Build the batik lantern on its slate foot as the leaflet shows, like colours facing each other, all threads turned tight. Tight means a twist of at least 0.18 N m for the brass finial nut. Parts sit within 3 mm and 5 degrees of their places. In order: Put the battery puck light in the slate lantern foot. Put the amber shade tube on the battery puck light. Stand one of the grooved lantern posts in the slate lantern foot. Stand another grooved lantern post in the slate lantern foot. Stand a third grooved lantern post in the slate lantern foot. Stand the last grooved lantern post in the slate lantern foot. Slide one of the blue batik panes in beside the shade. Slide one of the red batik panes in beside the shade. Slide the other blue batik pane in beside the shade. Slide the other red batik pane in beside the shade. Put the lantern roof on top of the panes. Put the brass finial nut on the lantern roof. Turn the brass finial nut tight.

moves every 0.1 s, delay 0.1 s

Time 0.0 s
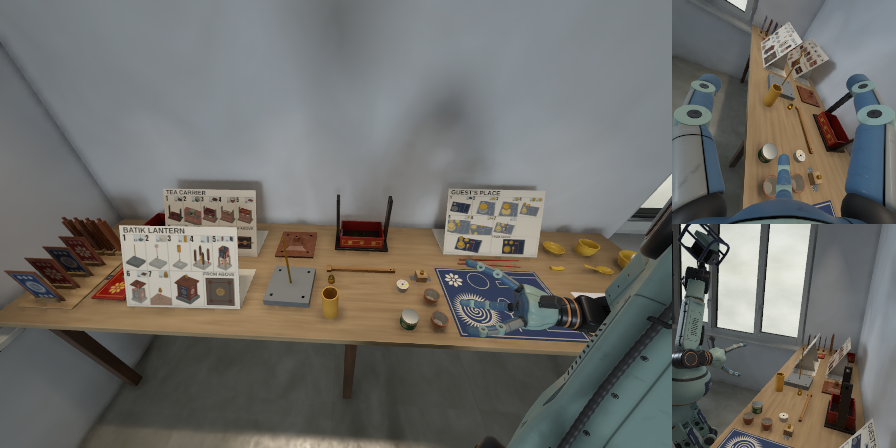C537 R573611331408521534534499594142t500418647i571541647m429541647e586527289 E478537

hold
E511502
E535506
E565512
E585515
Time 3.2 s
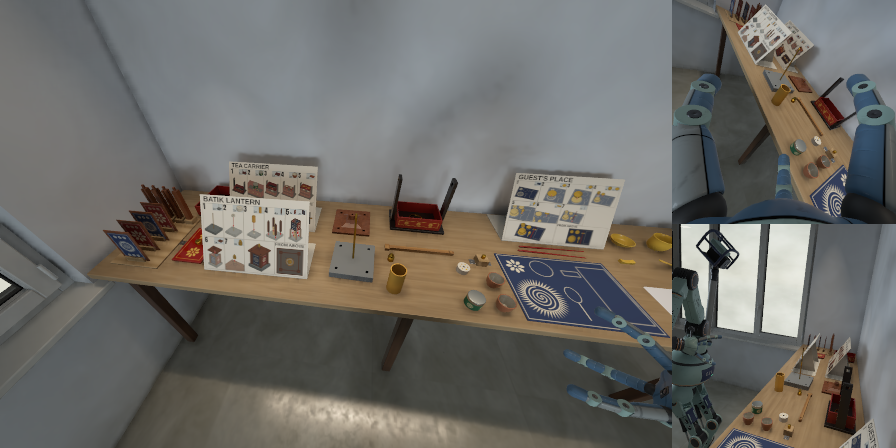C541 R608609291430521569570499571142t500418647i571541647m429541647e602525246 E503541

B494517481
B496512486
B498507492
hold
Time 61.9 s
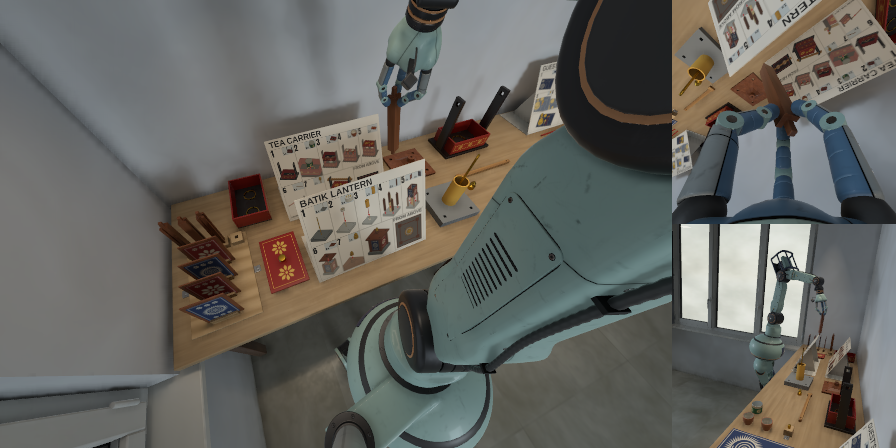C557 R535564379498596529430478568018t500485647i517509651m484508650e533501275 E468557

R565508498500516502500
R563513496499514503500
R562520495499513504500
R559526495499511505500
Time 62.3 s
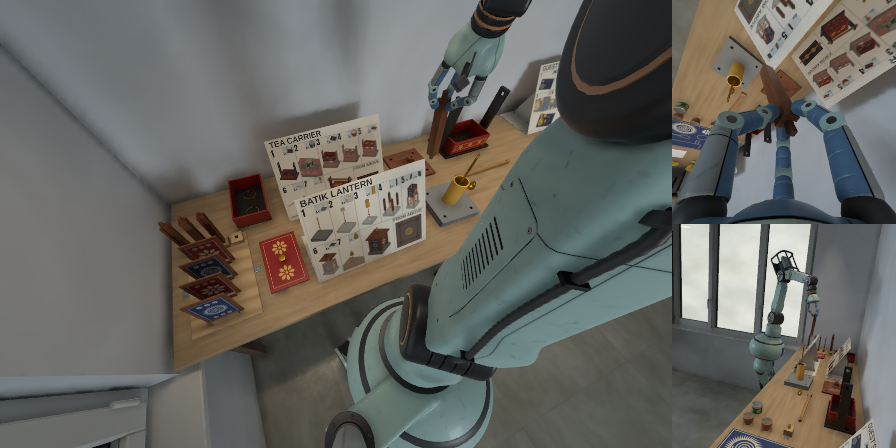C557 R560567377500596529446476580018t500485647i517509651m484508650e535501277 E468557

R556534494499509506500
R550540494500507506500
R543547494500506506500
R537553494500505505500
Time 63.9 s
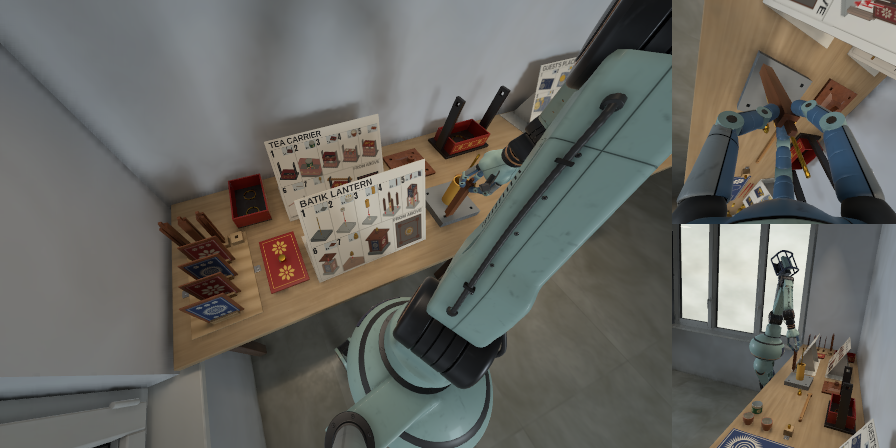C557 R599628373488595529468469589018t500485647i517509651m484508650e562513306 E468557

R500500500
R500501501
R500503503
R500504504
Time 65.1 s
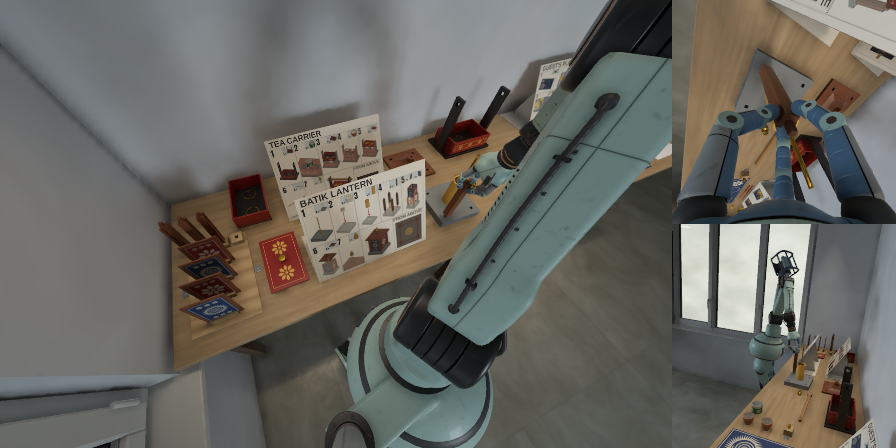C557 R599633375488595529468469589018t500485647i517509651m484508650e564515309 E468557

R500505499501500500500
R500505499
R500505498501501500500
R500505499
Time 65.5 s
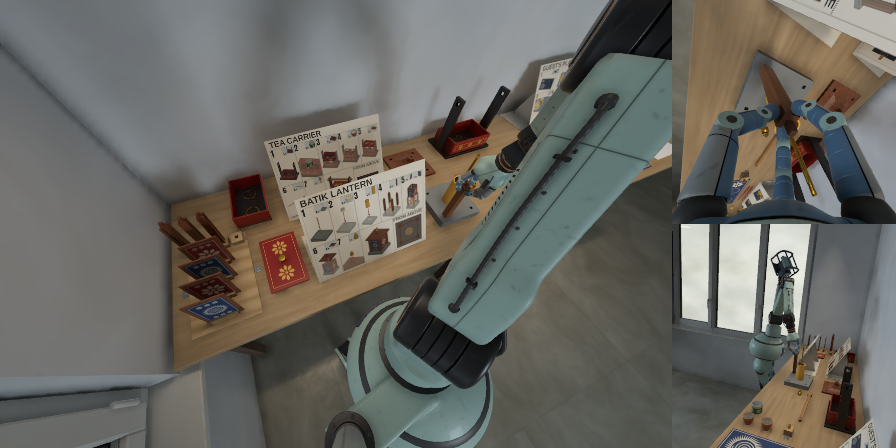C557 R599635374489595530468468589018t500485647i517509651m484508650e564516310 E468557

R500505499
R500503500
hold
hold
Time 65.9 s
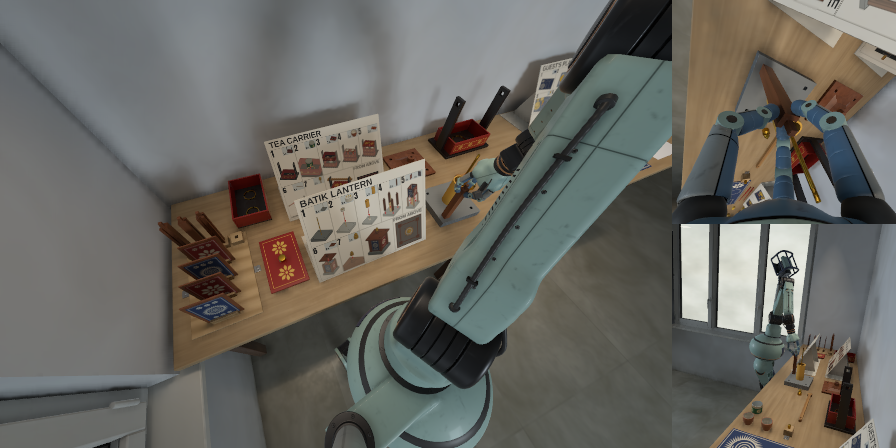C557 R599636374489595530468468589018t500485647i517509651m484508650e565516310 E468557

Rt500488500i508505501m492505501
Rt500491498i509505500m491505500
Rt500491497
Rt500493500i506504499m494504499
Rt500497502i503503498m497503498
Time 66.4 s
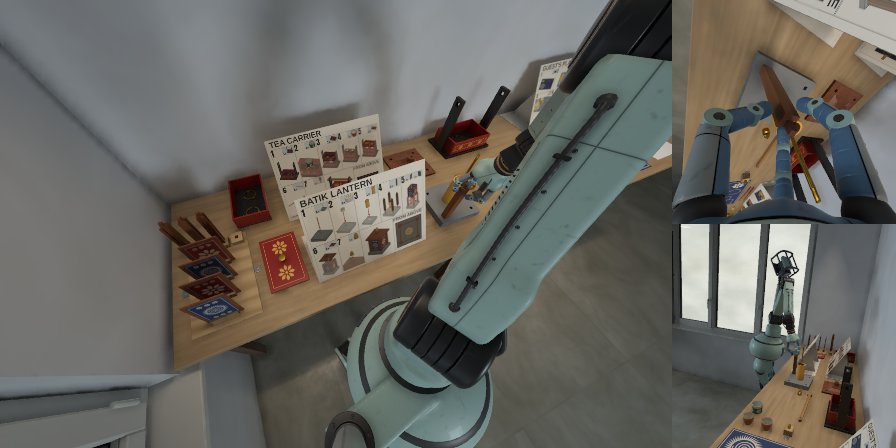C557 R599636374489595530468468589037t500475644i525513651m476513650e565516310 E468557

Ri502502498m498502498
Ri500501498m500501498
Ri500500498m500500498
hold
Ri500500499
hold
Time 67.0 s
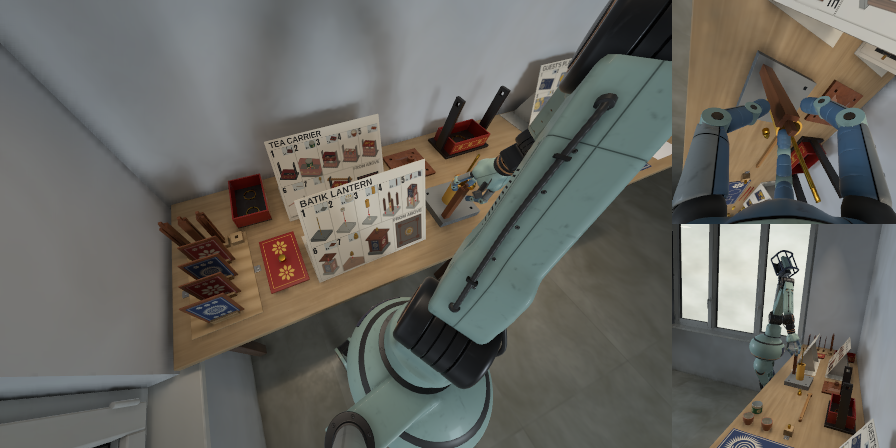C557 R599636374489595530468468589042t500473647i526515647m474515647e565516310 E468557

hold
R501491497t500497500
R502480494
R502470491
R500466491500499499500
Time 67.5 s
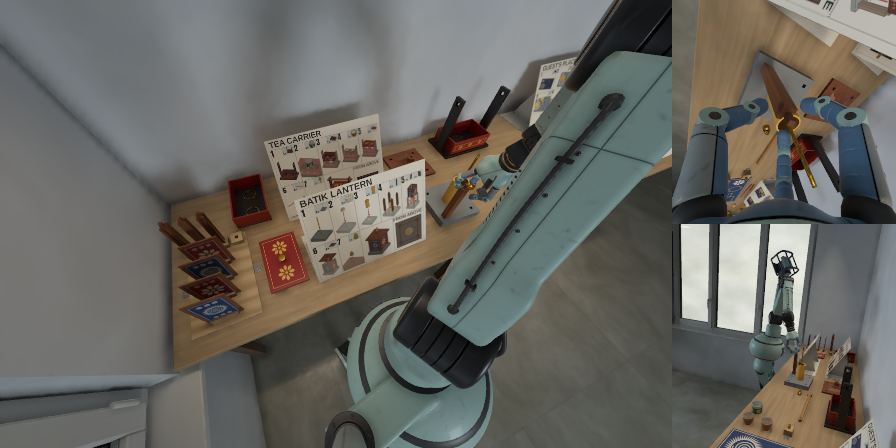C557 R599631372489595530468468589043t500471647i526515647m474515647e563514308 E468557

R492467494500499498500
R480469499499498496500
R464472503498496494500
R450474504499494492500
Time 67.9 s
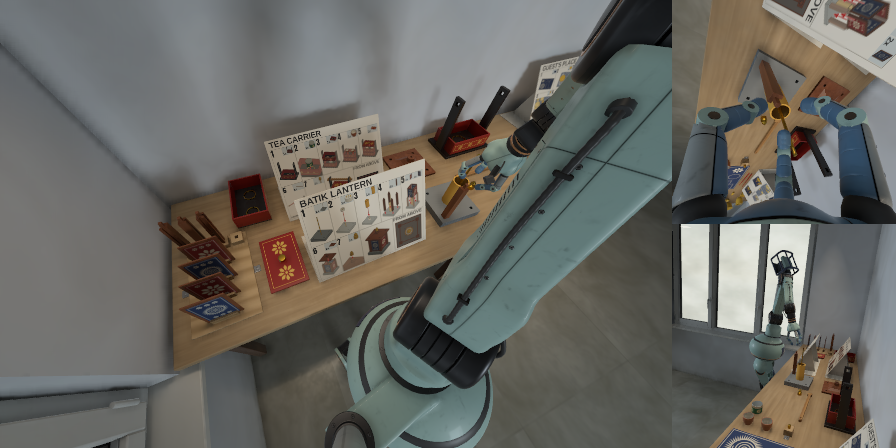C557 R594617371493595530465470589044t500470647i526515647m474515647e555508299 E468557

R443479505499492492500
R439483506499491492500
R438487506499490494500
R438489505500488495500
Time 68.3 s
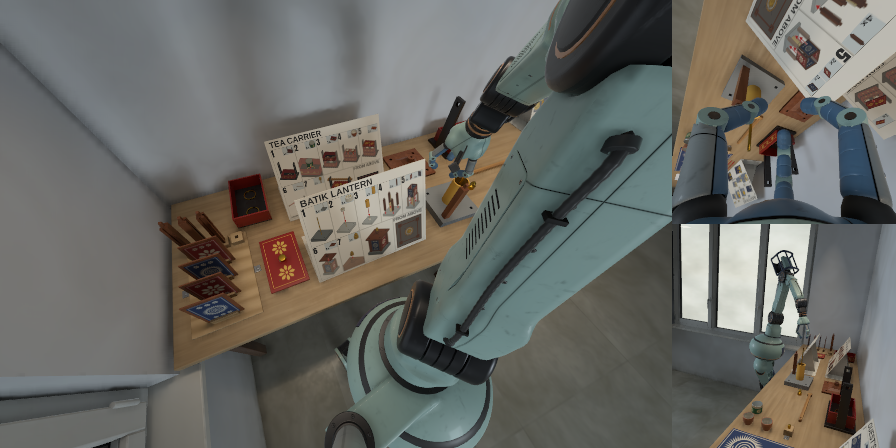C557 R566607373502596528449477583044t500470647i526515647m474515647e538503286 E468557

R438492504500487496500
R438493504500486498500
R437495503500485500500
R437496502500484501500
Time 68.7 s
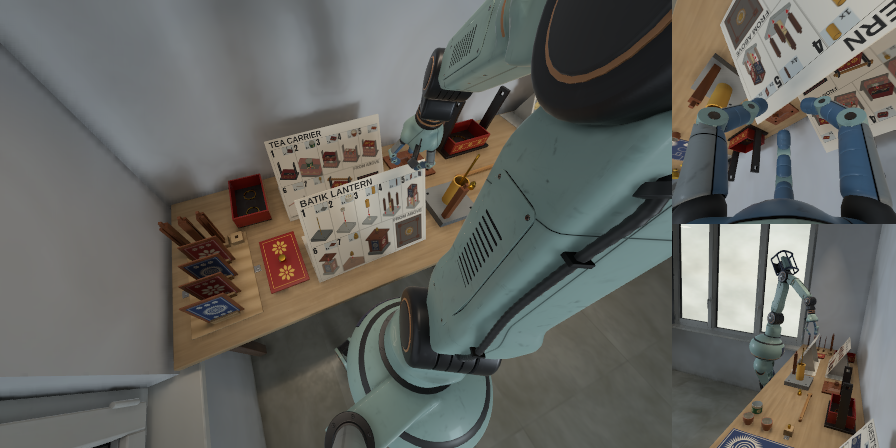C557 R542604374502596529434480573044t500470647i526515647m474515647e534502282 E468557

R437497501500483501500
R436497500500482501500
R436498499500482501500
R437500498500482501500
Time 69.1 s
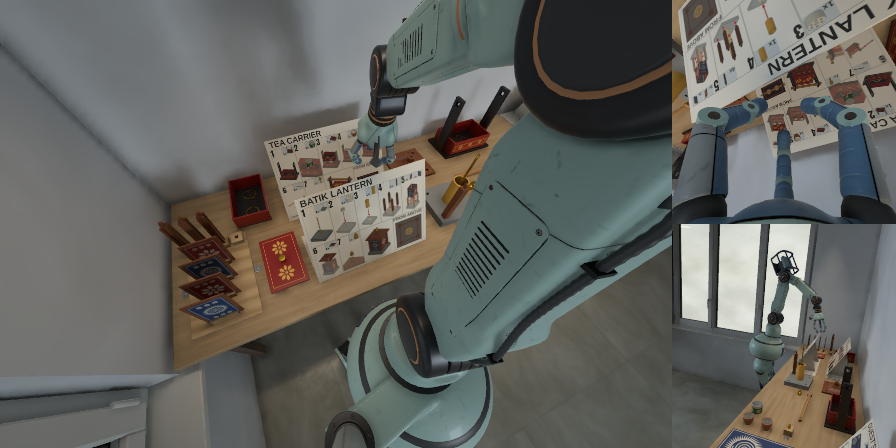C557 R511602374494596529417480552044t500470647i526515647m474515647e531502282 E468557

R437500497501481501500
R436500495501481501500
R436501494501481501500
R436502493501481501500
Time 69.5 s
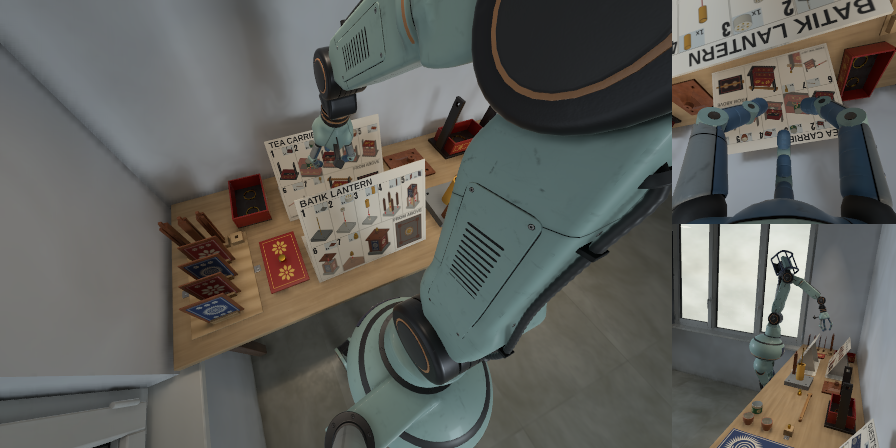C557 R484602372487595528406480527044t500470647i526515647m474515647e527504286 E468557

R437503492501482500500
R438503491501482500500
R438504489500482501500
R437505488500483502500
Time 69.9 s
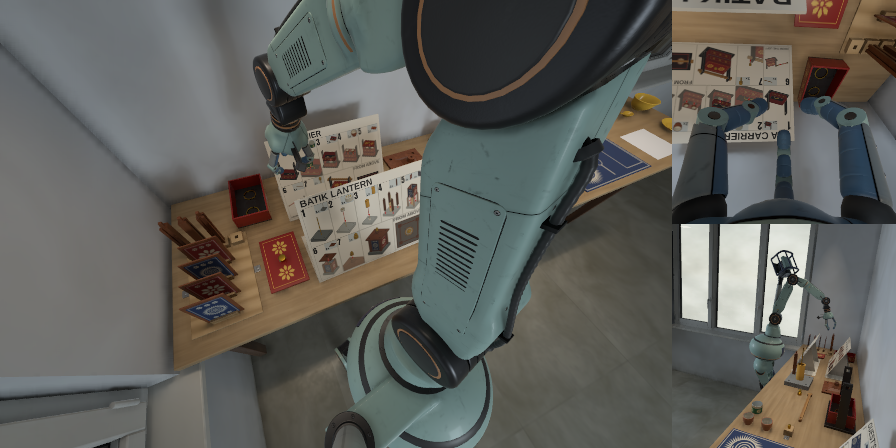C557 R457603368481595525402480501044t500470647i526515647m474515647e518506292 E468557

R438507487498484502500
R438508486496484502500
R439510485494484503500
R440513485492485503500
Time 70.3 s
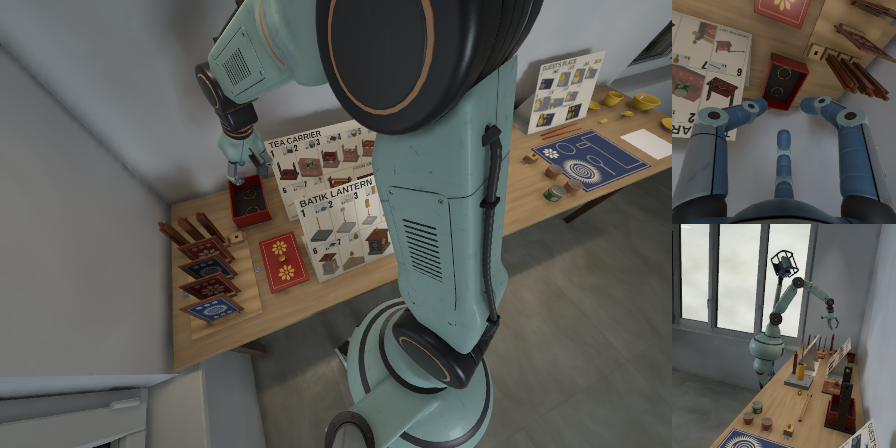C557 R434605362475595517404479482044t500470647i526515647m474515647e509511297 E468557

R441517484490486502500
R444520484489488502500
R451524485489490502500
R462527487491493501500
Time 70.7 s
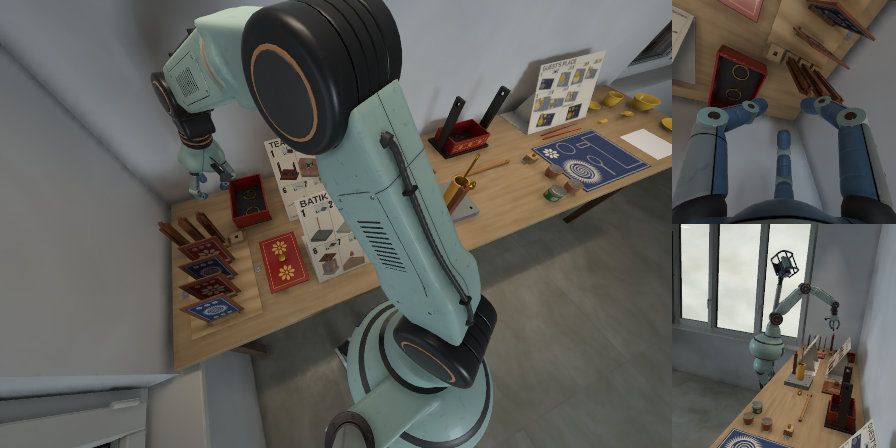C557 R409612354472596499409473468044t500470647i526515647m474515647e494521305 E468557

R475525491494496501500
R485522495496498501500
R492515498
R496510499499499500500
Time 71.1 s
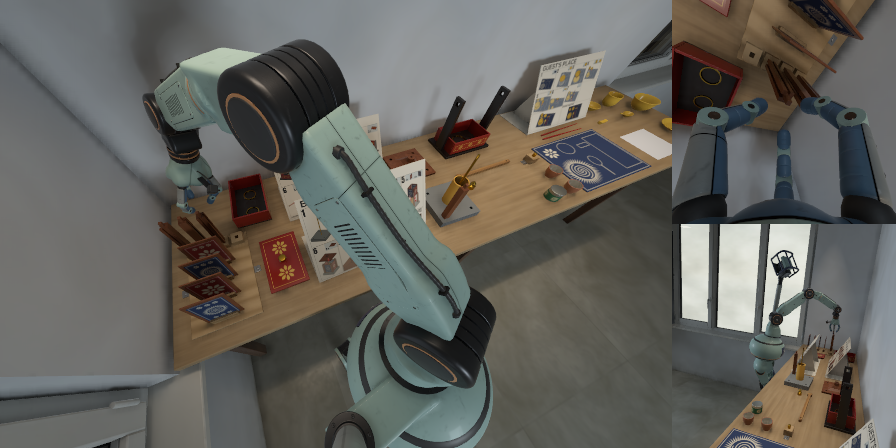C557 R399622350472596489411470465044t500470647i526515647m474515647e483533310 E468557

R499505500
hold
hold
hold
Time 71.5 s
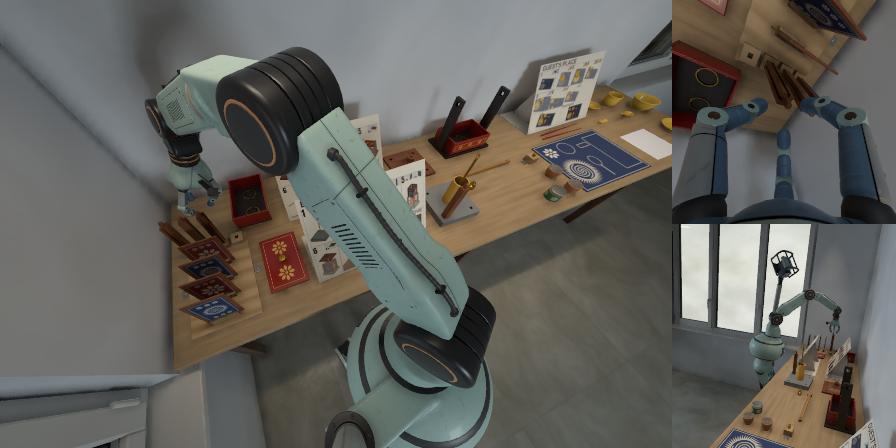C557 R399624350473596489411470465044t500470647i526515647m474515647e482534311 E468557

R499505500500500501500
R498512499
R496519499500500501500
R495523498
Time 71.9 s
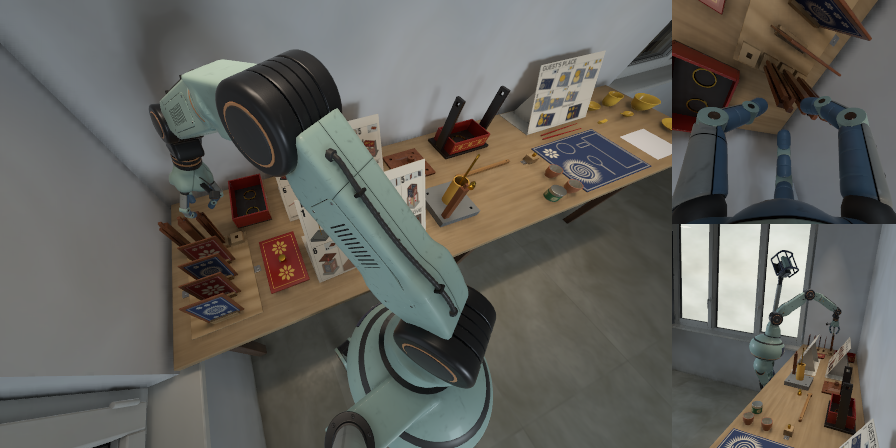C557 R398627350472595489412470465044t500470647i526515647m474515647e481534311 E468557

R494522498
R494519498
R496513498
R498508499
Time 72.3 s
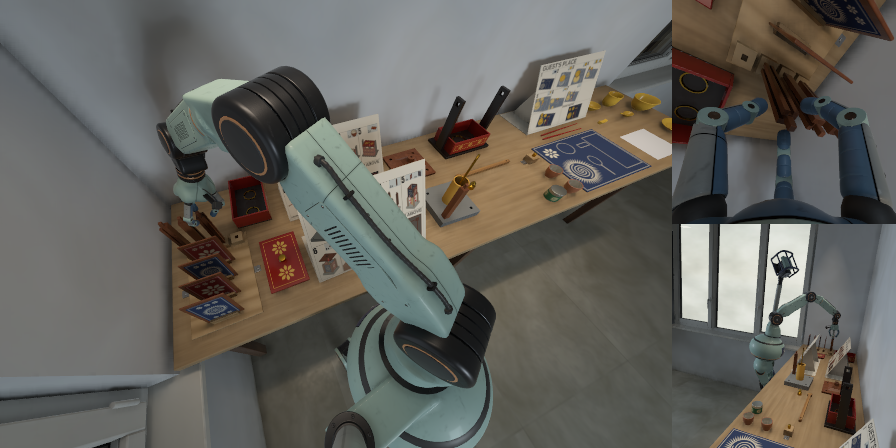C557 R396636349471595489412469464044t500470647i526515647m474515647e478539313 E468557

R499503500
hold
hold
Rt500513500i493496501m507496501
hold
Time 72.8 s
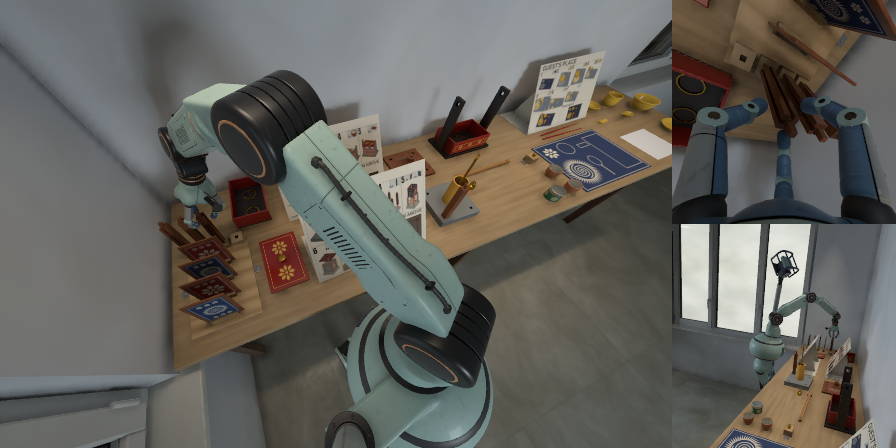C557 R395637349471595489412469464044t500470647i526515647m474515647e477540313 E468557

Rt500511500i493496502m507496502
Ri493496501m507496501
Ri492495500m508495500
Ri490494498m510494498
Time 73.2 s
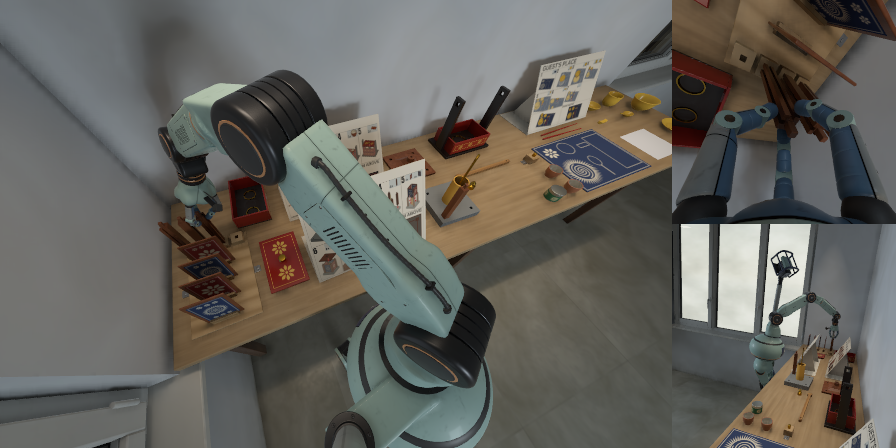C557 R395637349471595489412469464022t500484647i518510649m482510649e477540313 E468557

Rt500502499i489494497m511495497
Rt500503498i487494496m513495496
Rt500505498i488495496
Rt500506497i488496496m512496496
Rt500506497
Rt500507497
hold
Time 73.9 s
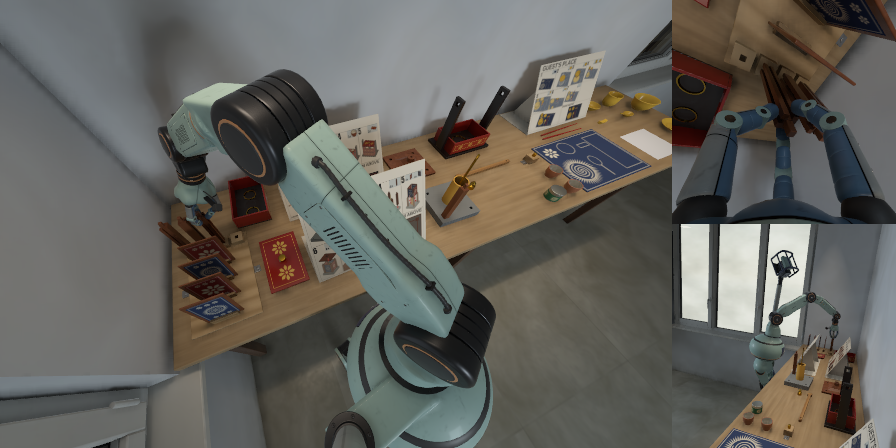C557 R395637349471595489412469464019t500485646i517508651m484508651e477540313 E468557

R500497500
R500491500
R500483500
R500477500
